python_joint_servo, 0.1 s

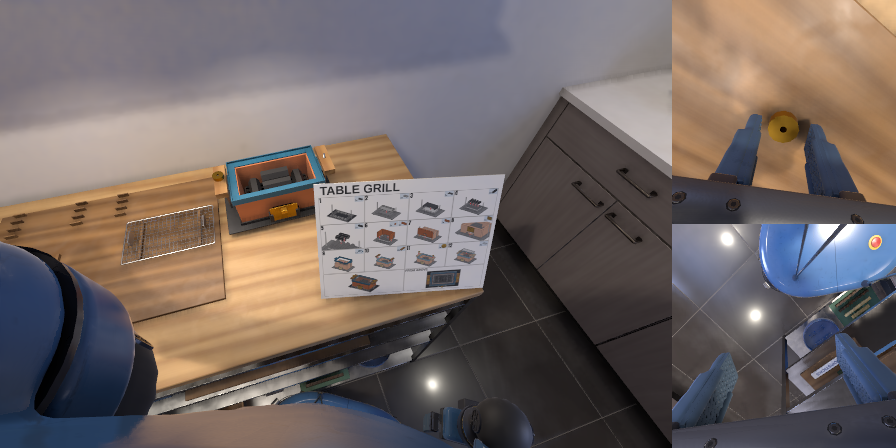R joints -1 -44 143 0 -99 1, 175 -213 839, 0 0 -100, 0 100 0, 94. L joints 75 38 67 0 -105 -22, 223 768 902, 0 0 -100, -80 60 0, 42. Torso joints 673. Base. Camera 101 17 1589, 57 14 -81, 24 -97 0
right.servo_j([-0.019, -0.765, 2.493, 0.003, -1.729, 0.018])
right.gripper.move(0.094)
left.servo_j([1.315, 0.670, 1.175, -0.004, -1.841, -0.384])
left.gripper.move(0.042)
torso.move(0.673)
base.move(0.000, 0.000, 0.000)

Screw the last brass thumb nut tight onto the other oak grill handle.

left.servo_j([1.315, 0.667, 1.160, -0.004, -1.824, -0.383])
